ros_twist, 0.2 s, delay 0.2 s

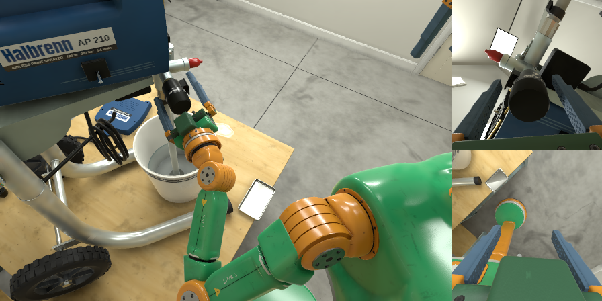R 336 -181 718, 0 0 -100, 0 -100 0, 80. L 445 317 593, 98 18 2, -14 83 -53, 80. Camera -13 345 1023, 54 -19 -82, -24 -97 6

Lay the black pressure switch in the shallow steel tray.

right_twist: {linear: {x: 0.000, y: 0.000, z: 0.000}, angular: {x: 0.00, y: 0.00, z: 0.00}}
right_gripper: {position: 0.080}
left_twist: {linear: {x: -0.002, y: -0.001, z: -0.004}, angular: {x: 0.54, y: 0.08, z: -0.04}}
left_gripper: {position: 0.080}
